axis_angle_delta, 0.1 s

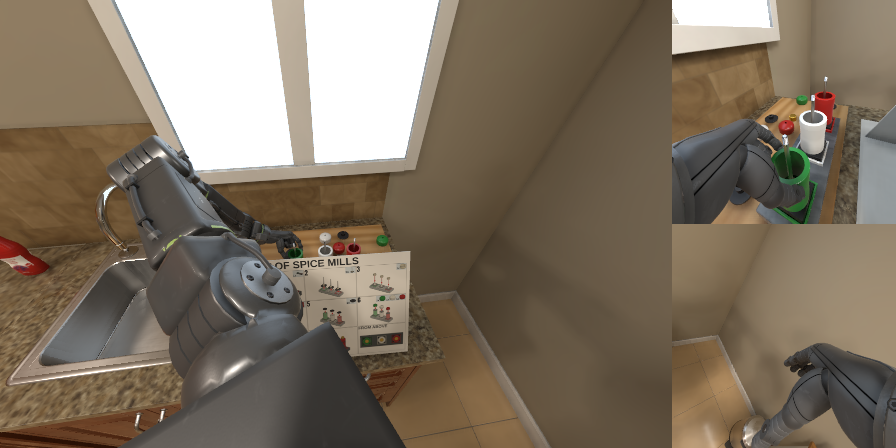R 429 -199 1472, 0 0 -100, 100 0 0, 81, tips 13 -10 103, 18 89 104, 3 90 105, -11 90 102, -24 88 86. L 241 568 1038, 21 -51 -84, -92 -38 0, 28, tips 12 -12 104, 13 -67 105, 6 -38 52, -9 -36 47, -19 -35 42. Base. Head 58 42. Camera 96 73 1618, 39 63 -67, 85 -53 0

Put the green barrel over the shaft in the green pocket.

right position: 0.0 0.0 0.0
left position: 0.0 0.0 0.0; gripper: 3.0; thumb: 0.0 0.1 0.0; index: 0.0 -0.1 0.0; middle: 0.0 0.0 0.0; ring: 0.0 0.0 0.0; little: 0.0 0.0 0.0
